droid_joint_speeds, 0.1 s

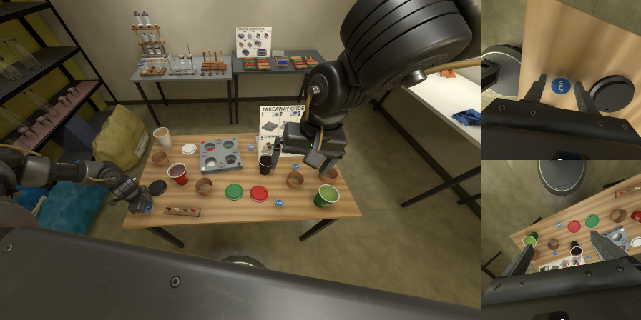R joints 127 16 -101 129 -66 27 -154, 374 -97 445, 0 0 -100, 0 100 0, 110. L joints 67 66 -121 98 -39 -16 44, 340 490 23, 0 0 -100, 96 28 0, 55. Torso joints 889. Base. Camera 124 12 777, 60 9 -80, 15 -99 0

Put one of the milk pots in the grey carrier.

[0.00, 0.00, 0.00, 0.00, 0.00, 0.00, 0.00, 0.00, 0.00, 0.00, 0.00, 0.00, 0.00, 0.00, 0.00, 0.73, 0.000, 0.000, 0.000, 0.00]
